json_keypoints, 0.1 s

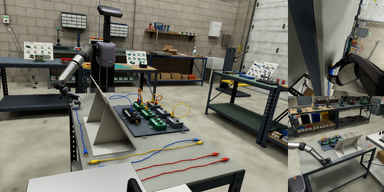R 628 -320 16, 74 0 -67, 0 100 1, 11, tips 13 22 105, 13 56 105, 5 36 62, -8 34 55. Base. Camera 1932 -410 503, -88 39 -29, 38 92 8
{"arm": {"points": [539.1, -320.8, 96.1, 628.2, -335.8, 15.7, 628.2, -304.6, 15.9], "thumb": [12.5, 22.5, 104.7], "index": [13.0, 56.1, 105.4], "middle": [4.9, 36.3, 62.3], "ring": [-8.2, 34.0, 55.3]}, "base": [0.0, 0.0, 0.000]}

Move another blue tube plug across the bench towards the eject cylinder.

{"arm": {"points": [539.3, -320.6, 91.5, 628.6, -335.7, 11.2, 628.5, -304.6, 11.3], "thumb": [12.6, 23.3, 104.4], "index": [12.9, 56.1, 105.4], "middle": [4.8, 36.3, 62.4], "ring": [-8.2, 34.0, 55.4]}, "base": [0.0, 0.2, 0.000]}
